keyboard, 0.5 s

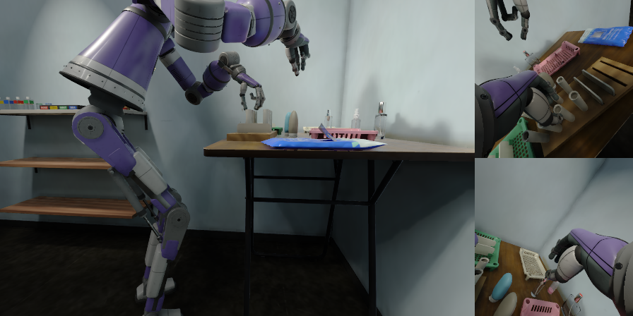R 222 -195 820, 34 82 47, 47 -58 67, 24, tips 15 27 125, 23 66 125, 6 67 126, -10 40 66. L 56 -67 899, 0 100 0, -92 0 39, 32, tips 15 -23 125, 24 -70 126, 6 -70 126, -10 -40 67. Base. Camera 806, 0 16 99, 100 0 0

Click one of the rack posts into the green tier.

L> f19 w1 k1 x29 thumb 0 -4 0 index 0 8 0 middle 0 9 0
